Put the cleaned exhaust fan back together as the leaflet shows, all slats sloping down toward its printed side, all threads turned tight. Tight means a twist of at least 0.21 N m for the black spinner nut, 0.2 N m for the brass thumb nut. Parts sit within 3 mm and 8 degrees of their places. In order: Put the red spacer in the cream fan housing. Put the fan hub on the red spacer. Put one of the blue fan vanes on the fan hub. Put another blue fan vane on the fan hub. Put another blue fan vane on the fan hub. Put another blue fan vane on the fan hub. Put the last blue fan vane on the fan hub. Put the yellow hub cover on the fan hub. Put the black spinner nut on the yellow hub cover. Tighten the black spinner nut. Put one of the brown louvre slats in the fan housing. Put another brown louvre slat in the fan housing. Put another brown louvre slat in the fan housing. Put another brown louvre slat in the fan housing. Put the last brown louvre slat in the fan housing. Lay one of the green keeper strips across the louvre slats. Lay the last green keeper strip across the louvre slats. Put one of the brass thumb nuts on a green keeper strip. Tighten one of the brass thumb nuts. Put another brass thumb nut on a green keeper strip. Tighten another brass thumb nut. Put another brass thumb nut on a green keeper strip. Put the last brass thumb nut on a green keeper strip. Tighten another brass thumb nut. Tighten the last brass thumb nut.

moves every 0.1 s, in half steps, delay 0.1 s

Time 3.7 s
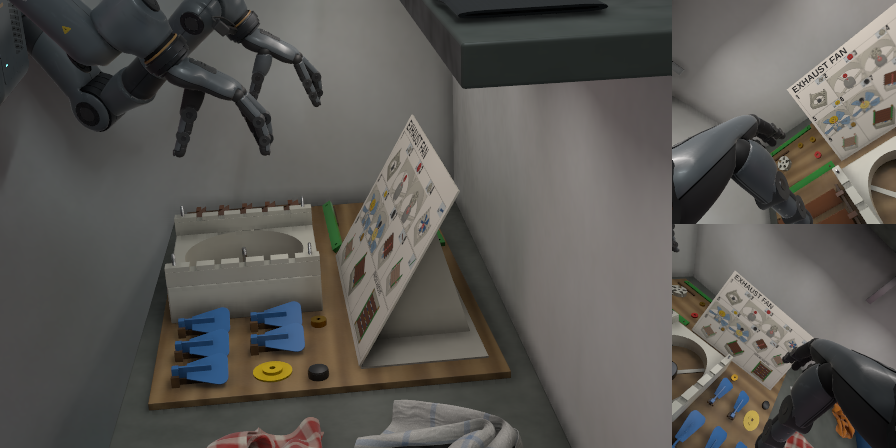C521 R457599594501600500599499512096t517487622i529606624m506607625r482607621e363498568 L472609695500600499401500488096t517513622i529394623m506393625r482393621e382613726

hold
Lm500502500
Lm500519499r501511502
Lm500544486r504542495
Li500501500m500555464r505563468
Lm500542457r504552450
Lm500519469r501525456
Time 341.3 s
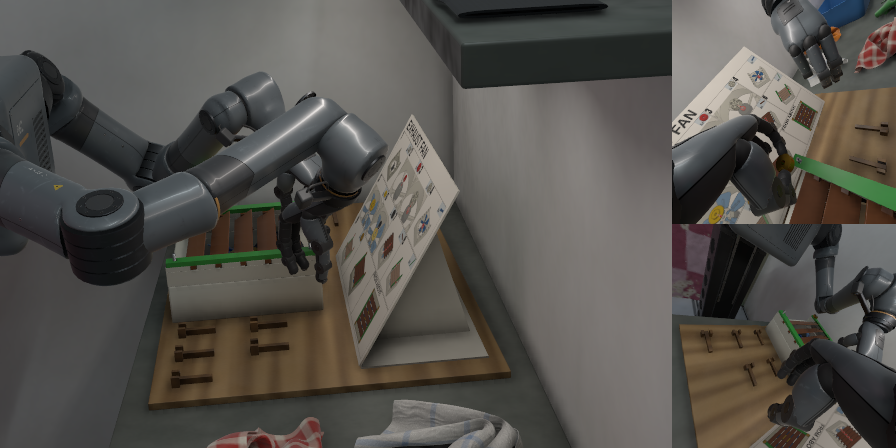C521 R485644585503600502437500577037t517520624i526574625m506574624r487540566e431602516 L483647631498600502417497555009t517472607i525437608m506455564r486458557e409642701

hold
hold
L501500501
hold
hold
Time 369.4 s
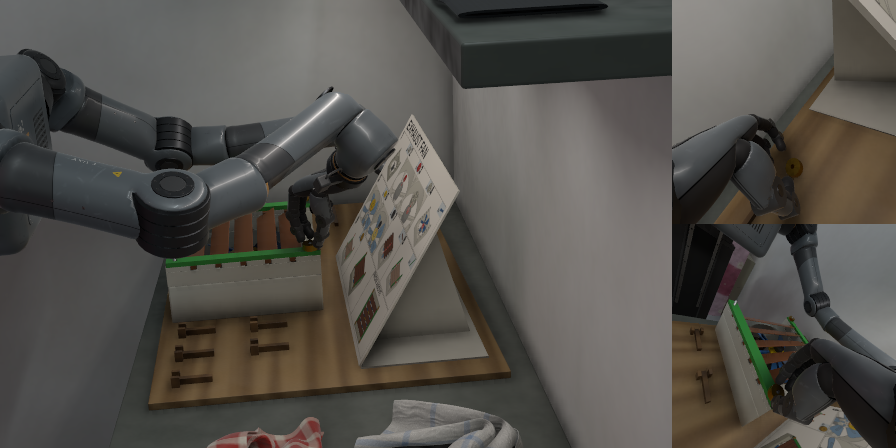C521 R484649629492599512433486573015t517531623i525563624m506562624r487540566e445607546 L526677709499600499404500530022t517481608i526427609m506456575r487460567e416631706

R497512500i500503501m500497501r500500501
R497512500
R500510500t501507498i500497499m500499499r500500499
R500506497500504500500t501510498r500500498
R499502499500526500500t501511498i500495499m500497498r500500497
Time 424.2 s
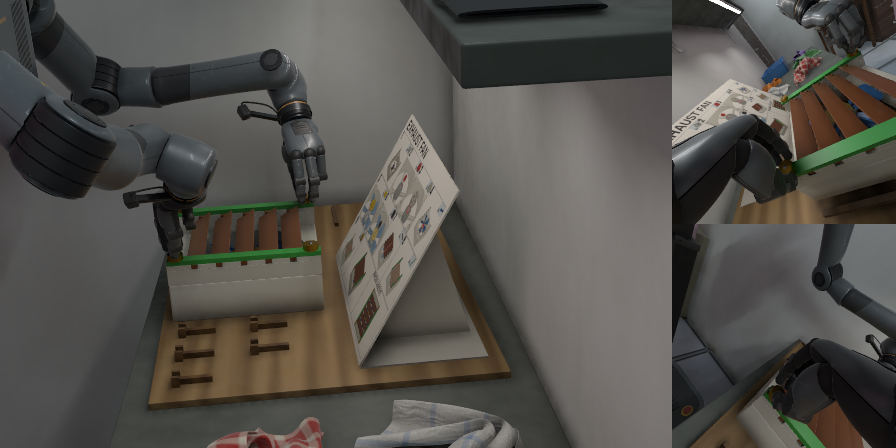C521 R430649625497599516465484592009t519536622i525562625m506563625r487540566e424575514 L479651685505599485470515594018t517471623i525437624m506435624r487460566e385603716

Ri499493499m500499499 Lt500493499i500504499m500504499r500500498
Ri499492499 Lt501492498i500505499m500504499
Rt498501500i500495498m500495498 Lt501491498i500506499m500506499
Rt500515495i499489495m500489496r500500498 Lt501490497i499507498m500507498r500499499
Rt502527488i499483492m500483493r500500497 Lt501489497
Rt502530486i498480491m500482491 Lt501488497i499507498m500507497
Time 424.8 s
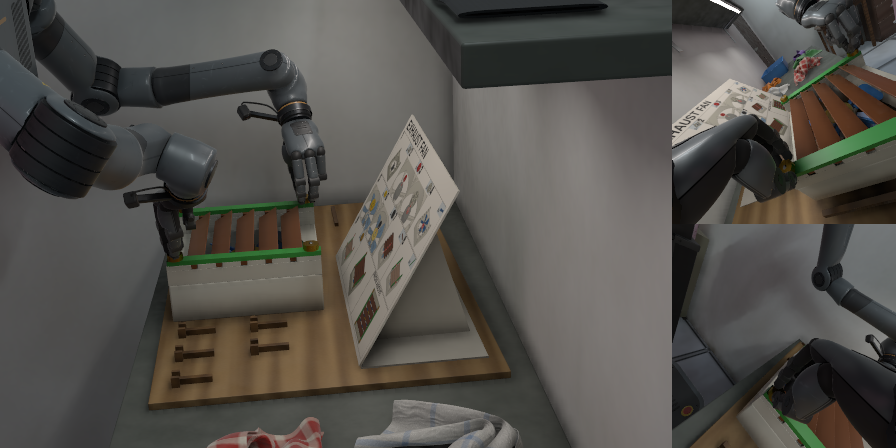C521 R430649625497599516465484592006t519536622i524557625m506560625r487540566e424575514 L479651685505599485470515594016t517469623i525438624m506436624r487459563e385603716

Rr500500497 Lt501487496i499508498m500508497r500500499
Rr500500497
R503524500500502500500m500482490 L504504504500502500500t501485496m500509497r500500499
R503524500500514500500r500500497 L504504504500514500500t502484495i499509497r500500499
R501524501499526501500 L504504504500528500500
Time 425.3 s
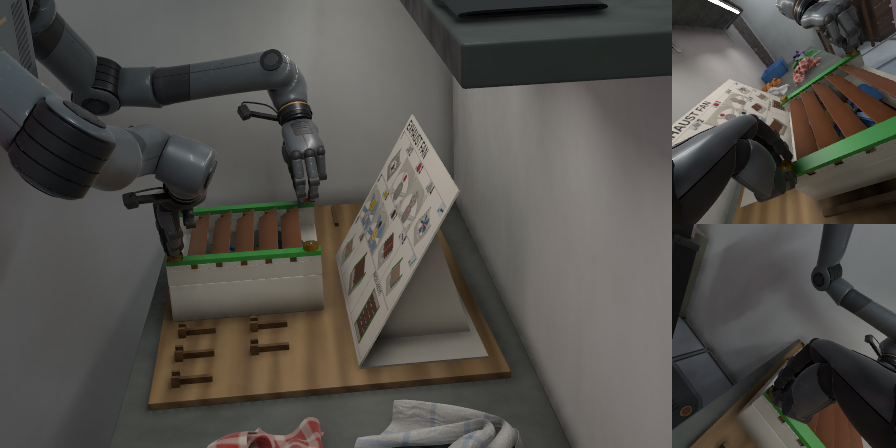C521 R429649625497599517467483593005t519537622i524557625m506560625r487540561e424575514 L479651685505599485472515595015t517469623i525438625m506436624r487459561e385603716

R501524501499534501500 L504504504499534501500t502483494i499510496m500511495r500500499
R504524502499536501500r500501498 L504504504499534501500t502482493i499511496
R504524502499536501500 L506504503500534500500t502481493
R507524502500536500500 L504504502501536501500
R507522502500536500500t507529486r500501499 L504504502500534503500t502479493i499512496m500512495r500499499
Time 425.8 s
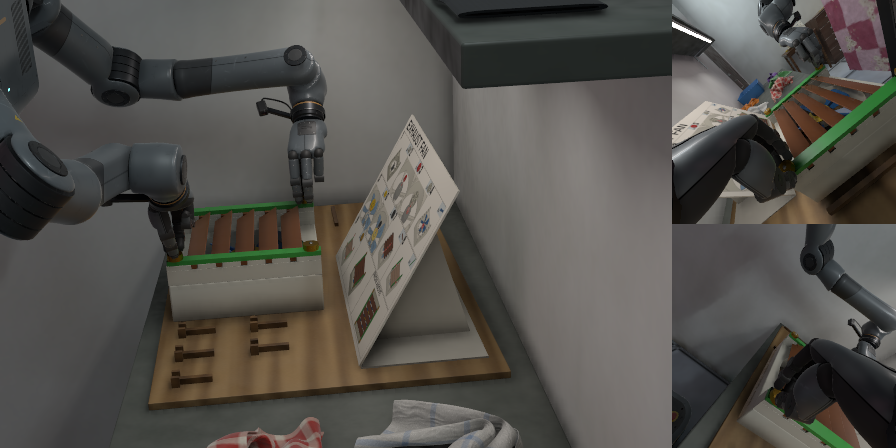C521 R429649625502599517497483599004t513537621i524555625m506560625r487541558e412584509 L479651686500599485503515599015t518469622i525438624m506436624r487459560e395599715

R508522500499534501500 L504504502499532501500t502478492
R510522499497522500500 L504504502500520500500
Lt502476491i499512496m500513494r500500499
Lt502475490i499513495m500514494
hold
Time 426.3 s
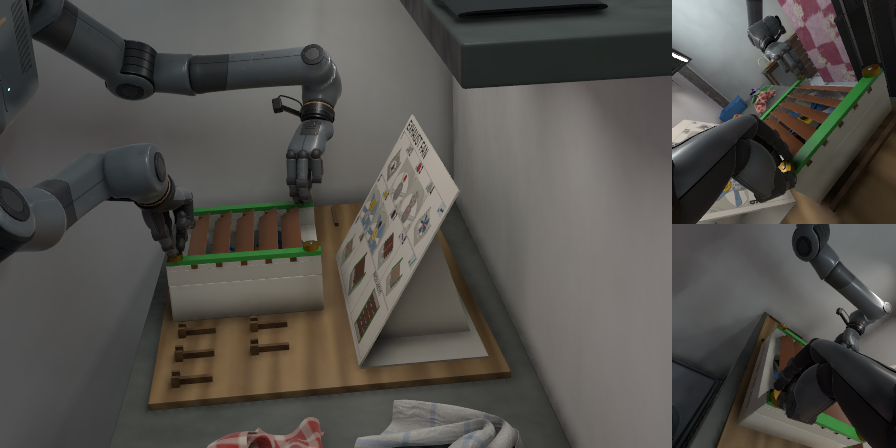C521 R428649625505599516515483597003t511537621i524553624m506560625r487542557e400594509 L479651686497599485522515596014t517469623i525439624m506436624r487458559e403596712

R511520498t509528487i499485492r500501499 Lt502480493i499510497m500511496
R511512498499500501500t508520493i499492496m500489494r500500502 L504502502t501493498i500503499m500504499
R511504498499496501500t506501500i501506499m500501498r500498506 L504500502t500501500i500499500m500499500
R511500498500486500500t504487502i501511500m500509499r500499507 L504496502t500501500i500499500
R511496498501476499500t504484502i501514500m500511500r500499506 L501492501501494501500t500502500i500499500m500499500
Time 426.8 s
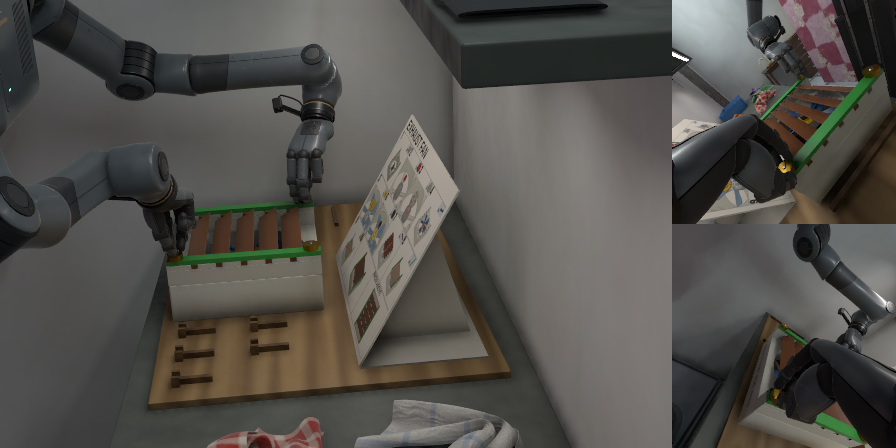C521 R429649625504599516512484598005t513537621i524557624m506561624r487541561e401593509 L479651686497599485521515597018t517470623i525437624m506435625r487458558e403596713

R504498499500462500500t503483502i501513501r500499505 L501490499507464499500t500502500i500499500m500498500
R500498500500452500500t502490501m500504501 L500490497516430499500t500506500i501494499m500495499r500500502
R500498500500450500500t501498500 L502494490520414501500t500509501i501489500m500492500r500501505
R501500499500456500500t499502500i500501500 L507496480518416502500t500507501m500494500r500501505
R501504499500472503500 L508502482510446502500i500495500r500501505
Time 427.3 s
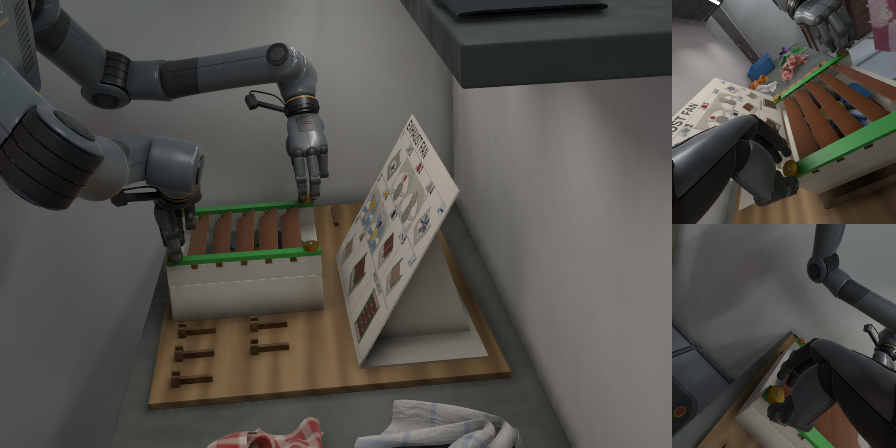C521 R430649625499599516474484595034t517521623i526571624m506571625r487540567e420577511 L480649685500600497470503595032t517477623i526429624m506428624r487459562e389601717

R501508499 L505508490503480500500t500502500i500499500r500501504
R501510499500498500500t500501500 L503510494
R500510500 L504504496
R499510501 L516502496
L527502497
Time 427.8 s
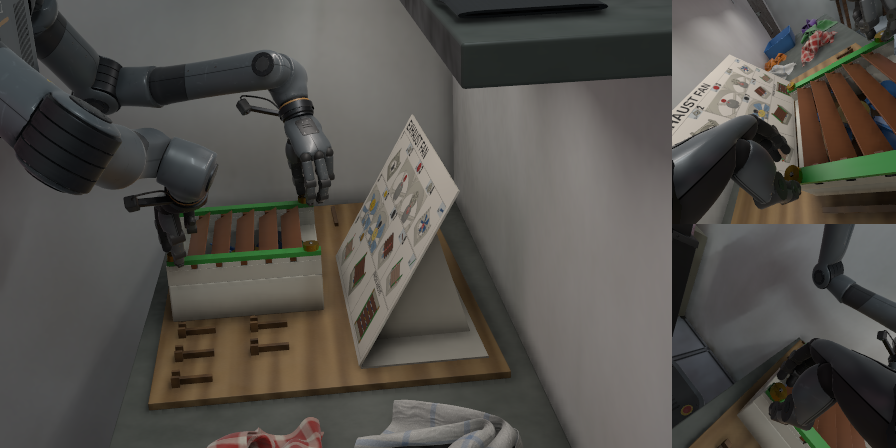C521 R430651625497599516466484593032t517523623i526571624m506571625r487540567e425574515 L482650683500600500455500589040t517482624i526426624m506427625r487460566e386603716

R501504499 L532502487t500497500
L525502474
L510502466t500496500
L494500467500500500500
L480498475
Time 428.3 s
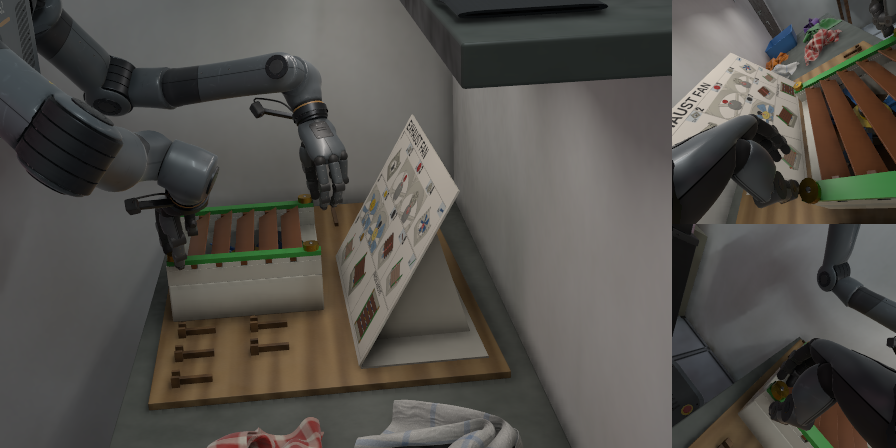C521 R430652625497599516466484593032t517523623i526571624m506571625r487540567e425575515 L487650677500600500455500590037t516480624i526426624m506427625r487460566e391603713

L471500483t501499500
L468500497t502501500
L470500511
L476500524t501503500
L487502533t500506501
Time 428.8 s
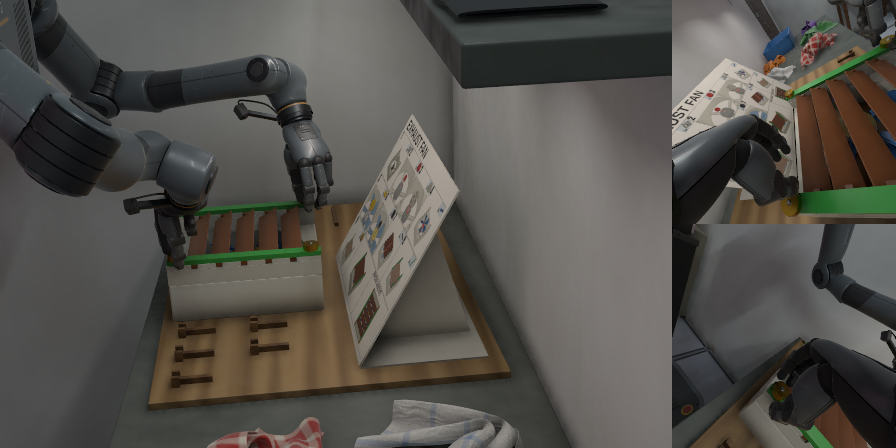C521 R430652624497599516467484593032t517523623i526571624m506571625r487540567e425575515 L480650676500600500455500589032t517475623i526426624m506426625r487460566e385605714

L504502537t499508501
L515502535t497509501
L516504523t495508501
Lt495505500
Lt498500500
